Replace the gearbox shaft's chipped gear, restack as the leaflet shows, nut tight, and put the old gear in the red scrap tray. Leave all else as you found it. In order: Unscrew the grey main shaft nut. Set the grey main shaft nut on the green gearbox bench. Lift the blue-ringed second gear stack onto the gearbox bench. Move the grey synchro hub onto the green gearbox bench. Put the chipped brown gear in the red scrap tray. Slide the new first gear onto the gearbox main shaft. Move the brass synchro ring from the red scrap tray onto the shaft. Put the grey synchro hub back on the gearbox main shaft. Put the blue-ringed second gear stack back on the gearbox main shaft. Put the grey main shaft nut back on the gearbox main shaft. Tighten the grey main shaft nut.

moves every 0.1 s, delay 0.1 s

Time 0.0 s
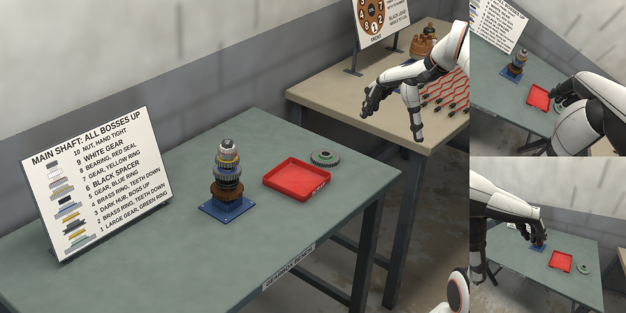C533 R603697599500600500434500575136t521485675i530648677m506649678r482650673l460647646e638655478

hold
B505499500
B517496500
B532492500
B544488500
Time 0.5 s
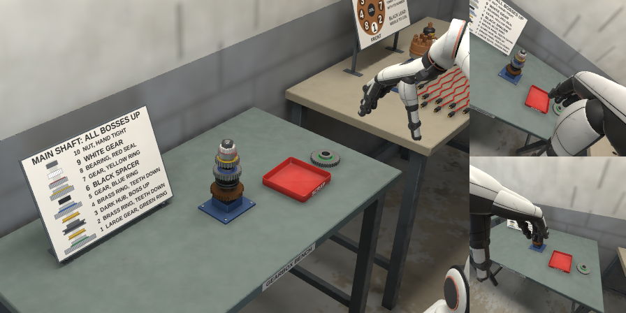C533 R601697605500600501434499575136t521484675i530648677m506649678r482650673l460647646e635655484

B549487500
B549488501
B541490501
B526493500
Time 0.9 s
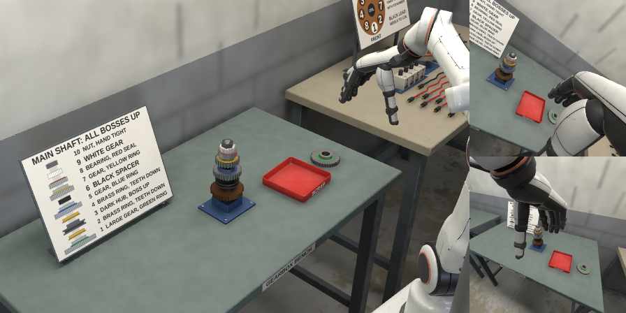C533 R590697625500600500434500575136t521484675i530648677m506649678r482650673l460647646e625655503

R502498497
hold
hold
hold
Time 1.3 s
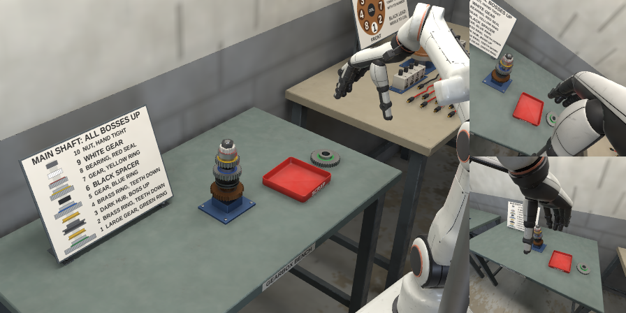C533 R590697626500600500434500575136t521484675i530649677m506649678r482650673l460647646e624655505

hold
hold
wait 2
Ri501500500r500497501
Ri502500500m501500500r500465500l501486506
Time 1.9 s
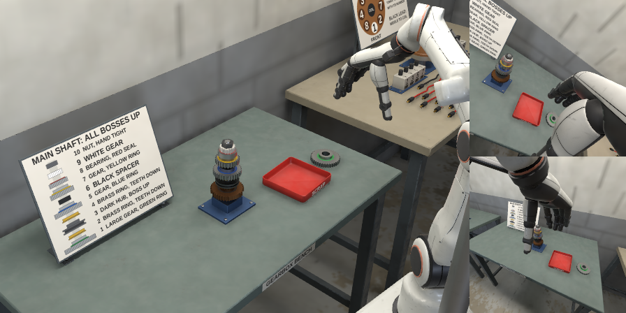C533 R590697626500600500434500575136t521484675i530649677m506649678r482650673l460647646e624655505

Ri503500500m502500500r501423476l505444506
Rm503500500r503417439l510413476
Ri502500500r504447424l508427440
Rr502483447l505464437
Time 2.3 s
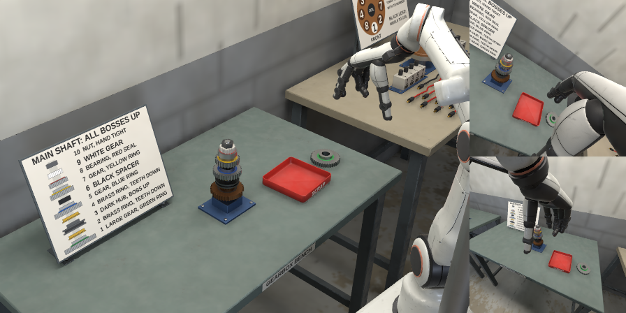C533 R590697626500600500434500575136t521484675i533648677m508649678r484563631l467571640e624655505

Rr501498479l501496462
Rr500500495l501501491
R499500500t500503501i500494501m500497500l501502495
R492502501500501500500t500509501i500488501m500491500
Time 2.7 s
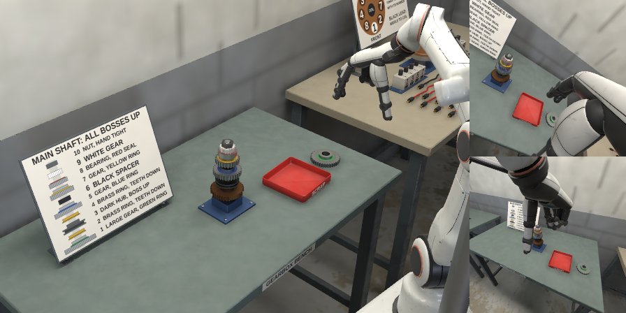C533 R590697626500600500434500575136t521484675i534648677m509649678r486557595l470555588e624655505

R484504503t500511501i500486500m500488500r500500499l500501497
R476507505500502500500t500511500i500489500m500488500
R469509506500503500500t500511500i500489500m500488500
R460511507500503500500t500513500i500487500m500488500
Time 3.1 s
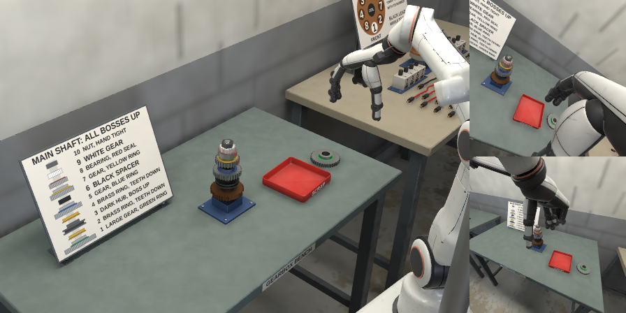C533 R582699628500600500436501577115t522497676i534632678m509636678r486557594l470556585e626655508

R455512508501504500500t500514500i500488500m500488500
R451513509501504501500t500513500i500488500m500488500
R450514509501504501500t500512500i500488500m500488500
R450514509501504501500t500511500i500488500m500488500
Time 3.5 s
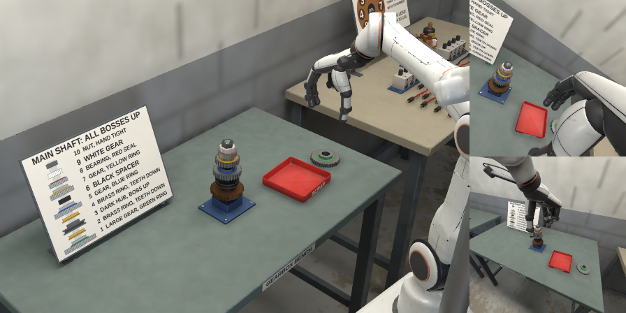C533 R562705632501600499441502580083t521513677i534616678m509620678r486557594l469556585e625654517

R450514509501504502500t500510500i500489500m500488500
R451515509501505502500t500509500i500495500m500489500
R451515510501505501500t500508500i500497500m500495500
R451515509501504501500t500502500i500499500m500496500
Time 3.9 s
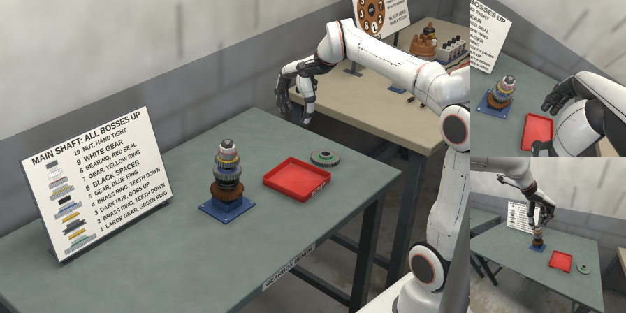C533 R540711636501600499446502584058t521526677i534604678m509605678r486557594l469556585e618654528

R452515509501504501500t500503500
R452517509501504501500i500498500m500497500
R452517509501504502500t501511498i500494499m500494498r500501496l501500497
R453517509501504502500t500502500i500499500m500499500r500500499l501500500
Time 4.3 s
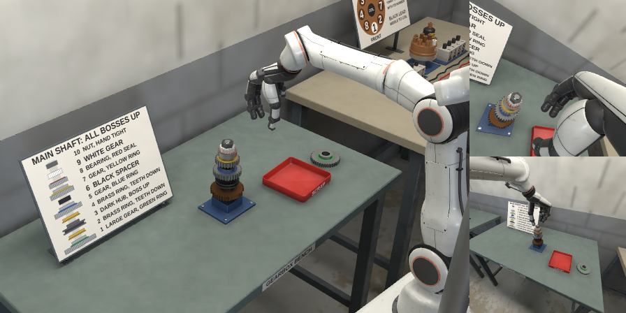C533 R519718640501600499452502588052t522529677i534603678m508602678r486557594l469556585e607657539

R457517508501504501500t500499500i500502500m500502500r500500501
R464516507501503501500t499495501
R472514506501503501500
R482512504
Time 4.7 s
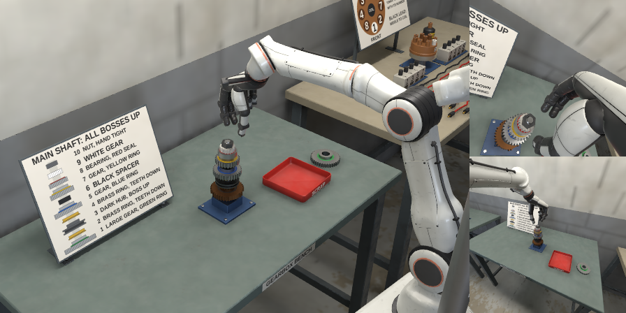C533 R501725643501600499456501590051t521530676i534603678m509603678r486557594l470556585e595662547

R490510502
R497505501
hold
hold
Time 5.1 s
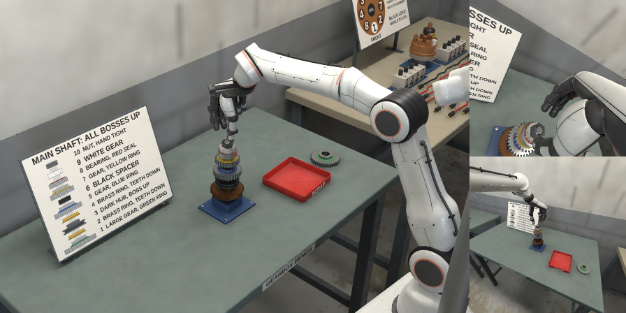C533 R497729644501600500457501590052t521530677i534603678m509603678r486557594l470556585e593664549

hold
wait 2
R502498499
hold
hold
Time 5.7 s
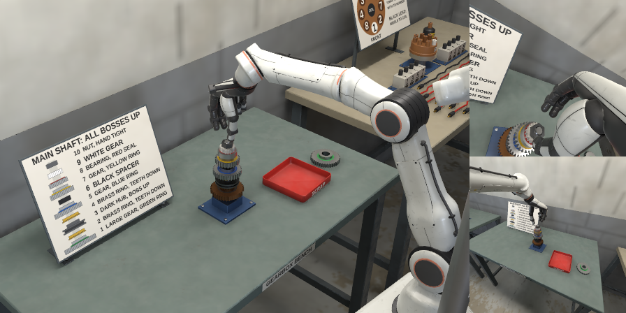C533 R497729644500600500457500590052t521530677i534603678m509603678r486557594l470556585e593663548

hold
R504506500
R506512500
R505515500
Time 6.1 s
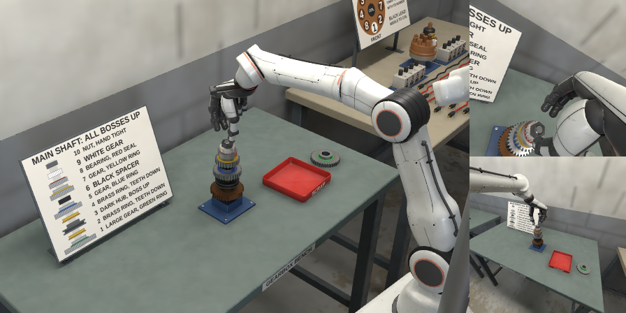C533 R498732644501600500457500590052t521530677i534603678m509603678r486557594l470556585e594663548

R503514500
R502512500
R502509499
R501504499
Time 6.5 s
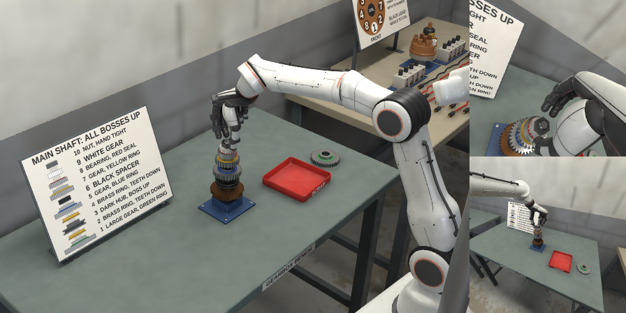C533 R499737645500600500457500590052t521530677i534603678m509603678r486557594l470556585e594663548

hold
hold
Rt500504500i500498500m500498500
Rt500509500i500492500m500492500
Rt500513500i500488500m500489500
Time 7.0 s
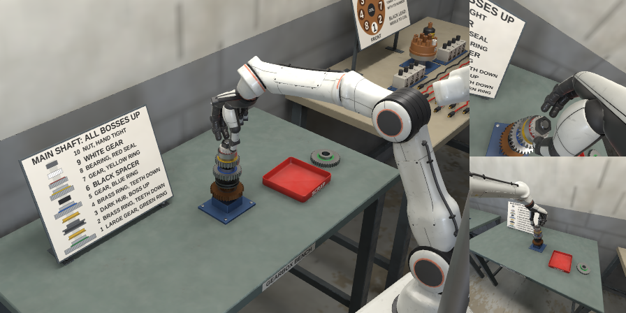C533 R498738644500600500457500590046t521533677i534601678m509601678r486557594l470556585e594663548

Rt500511500i500488500m500489500
Rt500510500i500489500m500489500
Rt501508498i499497499m500497499r500500498l500500499
Rt503525491i498490496m500491495r500500496l500500496
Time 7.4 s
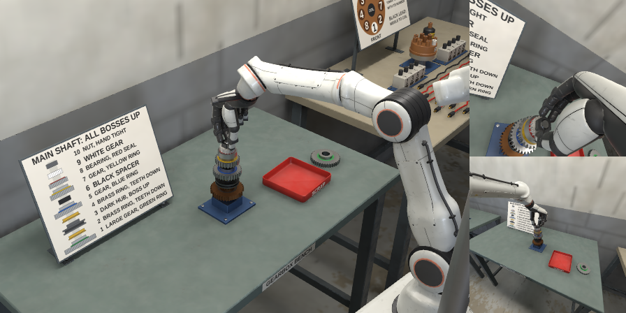C533 R498738644500600500457500590027t521542677i534590679m509590678r486557594l470556585e594663548

Rt505542482i497483493m499484491r500500496l501500496
Rt505543481i497481492m499482491r500500496l501501496
Rt505545481i497478493m499478491r500500496l501501496
Ri497479493r500500496
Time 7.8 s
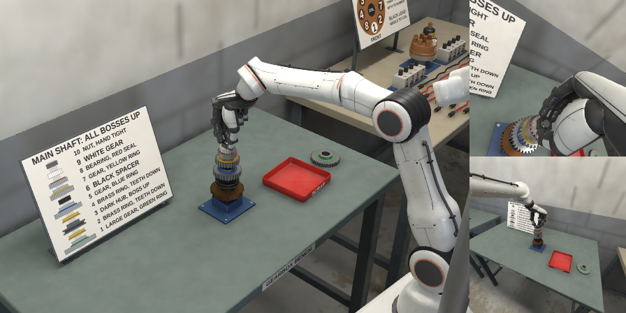C533 R498738644501600500457501590023t521545676i534588677m508590677r486557588l470557580e594663548

R502498502500493501500r500501496l500501497
R502498502500484501500t506544480r500501496l500501497
R502498502500477501500
R501498501501474501500t503542482i496482494m500481492r500501496l500501497
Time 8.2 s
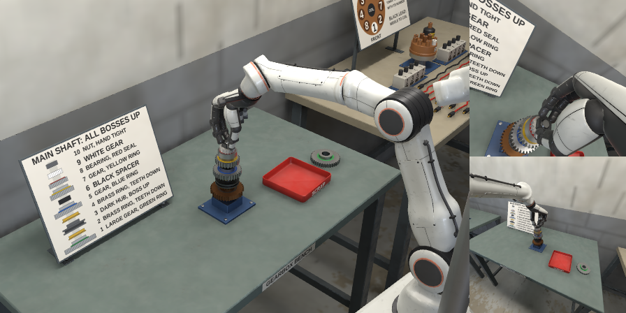C533 R499738644501600499440501580021t525545676i534587677m508588677r486558584l470558576e595663549

R501498501501473501500
R501498501500473501500t497541482m500484492r499501497l500501497
R500498501499472501500t494539484m500485493r499502498l500501498
R500498501499471501500t492538484i497482493m500486493
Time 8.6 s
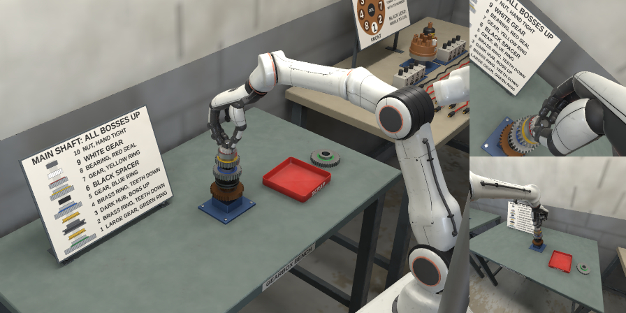C533 R499738644501600500413501550020t530546676i534588678m507586676r486559580l469559572e596664554

R501498501500472501500t491537485r500502499
R501498501500476501500t491537485i497483494m501487494
R501498501499483501500t492537485
R500498502499492501500t495538484m500484493
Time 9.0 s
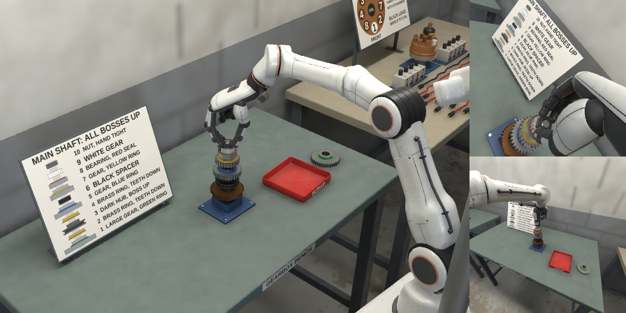C533 R499738644501600500402501517021t524545676i533587677m508589677r486561579l469559572e594668561

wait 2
Rt497529489i498489496m500487495
Rt499510498i499496499m500495499
Rt500499500i500501500m500501500
Rt500499500
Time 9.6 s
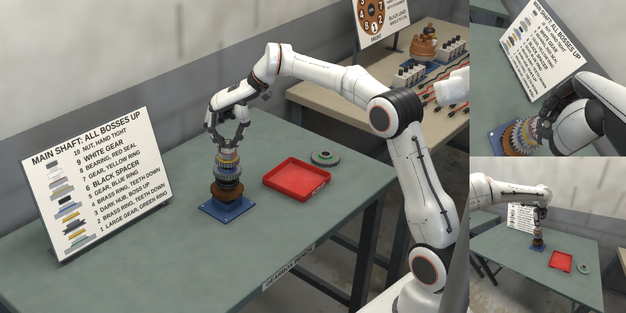C533 R499738644500600500401500516023t524543676i534587677m508589677r486561579l469559572e594669562

Rt500500499i500502500m500502500
Rt499500499i500502500m500503500
Rt498495499i500506500m500506500r500499502l500499502
Rt497489500i500514501m501512501r500496504
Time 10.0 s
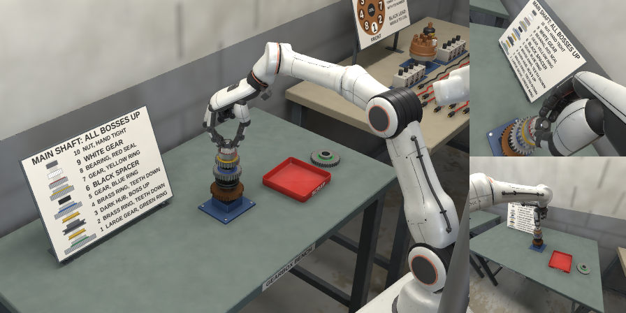C533 R498738644500600500401500516029t525540676i534590677m508592677r486561579l469559572e594669562

Rt496488500i500514500m501509500r500497509l501497507
Rt498493501i500507501m501505501r500499506l501498504
Rt499499500i500501500m500501500r500500504l501498508
Rr500500503
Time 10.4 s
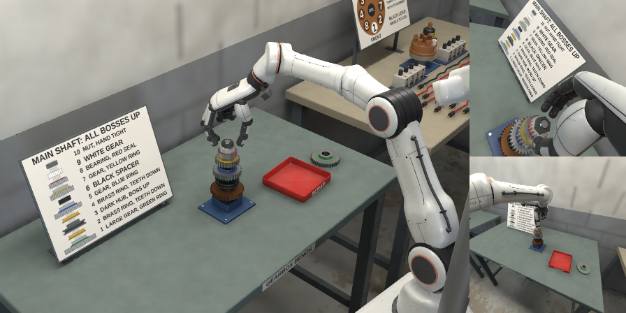C533 R498738645500600500401500516052t521529676i534603678m509602678r486557587l469556578e594669562

R499499501t500502500l501499506
R490500509500501500500r500500503
R481501517500502500500r500500503
R478501516500503500500r500500503
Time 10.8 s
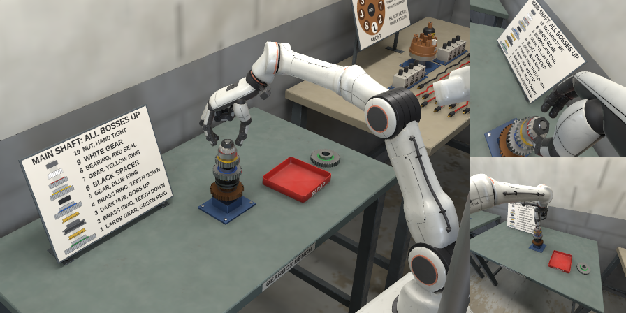C533 R496738647500600500401500517052t521529677i534602678m509602678r486557591l470555584e590673566

R480500509500503501500r500500503
R481498499501503501500t503506500
R482498492501503501500t505507500
R486497484t507507500
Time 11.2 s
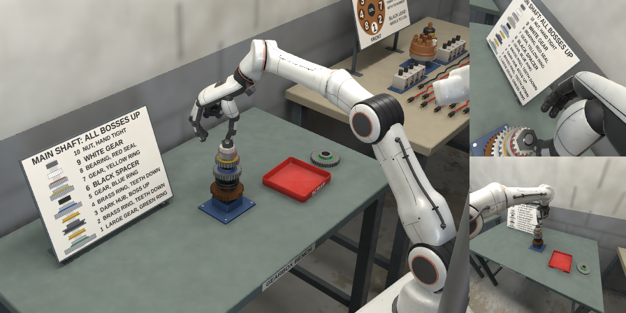C533 R487738651501600500402501520053t515528677i534602678m509602678r486557594l470555585e585678569

R493498480500503501500t510505500
R503499479500504501500t510499500
R512499483500504500500t507495501
R518499490500503500500t504492501
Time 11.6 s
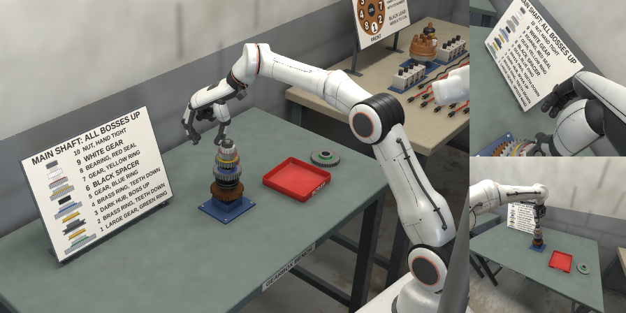C533 R485738644500600500403500524041t524539675i534602678m509602678r486557594l470555585e588672563

R520499497500502500500t500490501
R520499506500502500500t497490501
R517499514500503500500t494491501
R510499520500503500500t491493501
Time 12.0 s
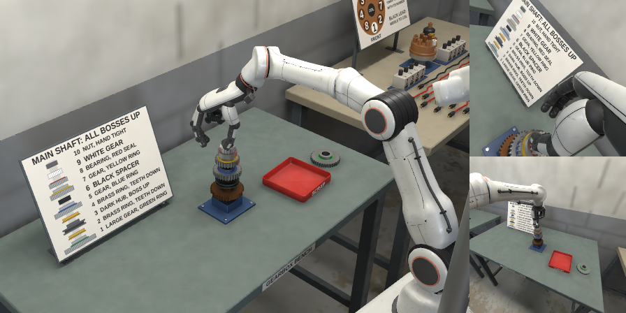C533 R492738643500600500404500528050t532530676i534602678m509602678r486557594l470555585e592669561

R503499522501502500500t488499500
R494499519501502500500t488506499
R487499512500502500500t492511499
R482499503500502500500t497512499
